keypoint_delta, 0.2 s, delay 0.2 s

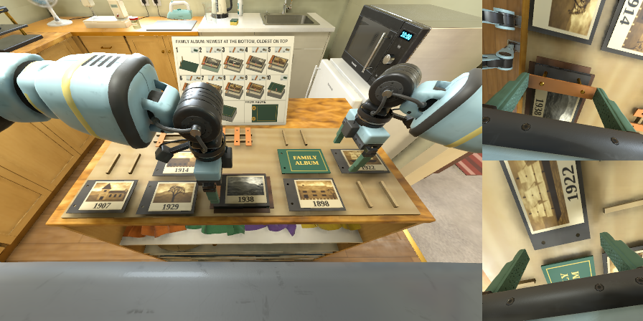R 321 375 322, 2 100 -2, 1 -2 -100, 106. L -64 361 216, 0 100 1, -1 -1 100, 95. Base. Head 0 52. Camera 436, 0 79 62, 100 0 0

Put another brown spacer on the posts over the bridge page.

L500520500500499494500499506 B500500500 E499499
